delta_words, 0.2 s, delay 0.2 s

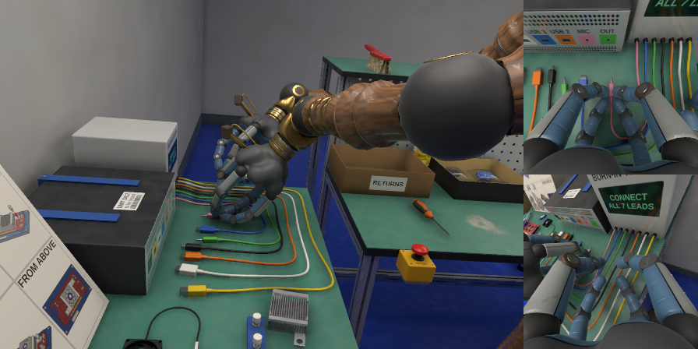R -46 394 927, -55 56 -62, 11 78 61, 36, tips 0 -28 179, 28 0 179, 0 27 179, -27 0 179. L -49 431 790, -60 80 -2, -59 -42 69, 17, tips 0 19 179, 18 0 179, 1 -18 178, -18 1 178. Camera 454, 3 39 92, 100 -8 0

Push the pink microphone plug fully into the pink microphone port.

R right 0t500500500i500500500m500500500r500500500 L left 2 away 1 ccw 1 tipleft 1 open 1t500498500i497500500m498500501r500498501
